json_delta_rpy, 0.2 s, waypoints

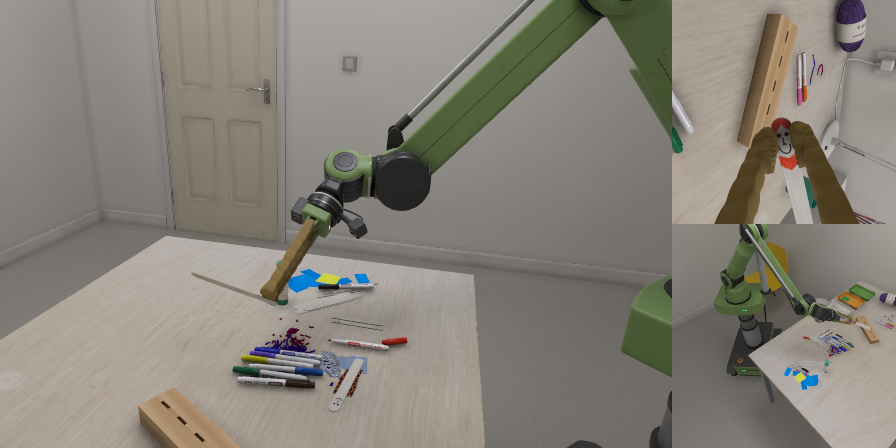R 373 800 912, -35 74 -58, -55 33 76, 11. Camera -260 1085 1278, 79 -50 -34, -52 -85 3

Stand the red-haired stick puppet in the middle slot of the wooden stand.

{"arm": {"position": {"x": -8.7, "y": 11.9, "z": 3.7}, "rotation": {"roll": -1.9, "pitch": 10.4, "yaw": -7.7}, "grip": 0.10}}
